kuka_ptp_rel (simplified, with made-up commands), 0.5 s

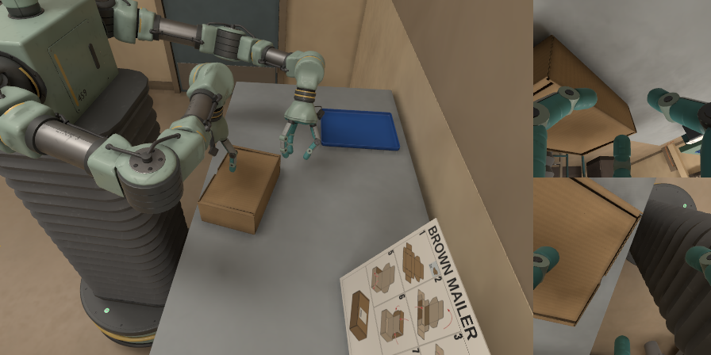R joints 82 21 -85 111 -124 114 63, 386 -34 192, -17 3 -98, -97 17 17, 126, tips 0 -71 147, 62 36 147, -62 36 147. L joints 71 20 -67 56 -115 98 -10, 613 77 144, -9 -49 -87, 98 -18 0, 54, tips 0 35 147, 30 -17 147, -30 -18 147. Torso joints 429. Base. Camera 632 -672 802, -9 69 -72, 99 14 0

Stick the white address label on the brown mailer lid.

R: GRIP(142.1)
R: SET_thumb({thumb_x 0.0, thumb_y -7.3, thumb_z -0.1})
R: SET_index({index_x 6.1, index_y 3.1, index_z -0.5})
R: SET_middle({middle_x -5.9, middle_y 3.2, middle_z -0.5})
L: PTP_REL {A1 -0.01, A2 0.02, A3 0.00, A4 0.05, A5 0.00, A6 0.00, A7 0.03}
